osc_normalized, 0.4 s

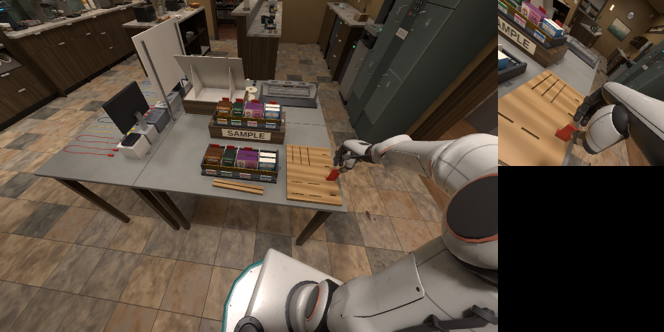R 622 6 121, 6 2 -100, 95 31 6, 18, tips 21 47 176, 33 86 178, 9 86 178, -14 57 94, -30 56 85. Base. Camera 11 188 712, 58 26 -77, 41 -91 0

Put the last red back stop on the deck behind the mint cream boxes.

[-0.001, -0.002, -0.125, 0.006, -0.004, 0.011, 0.74, 0.000, 0.000, 0.000, 0.000, 0.000, 0.000, 0.000, 0.000, 0.000, 0.000, 0.000, 0.000, 0.000, 0.000, 0.000, 0.000, 0.000, 0.000]
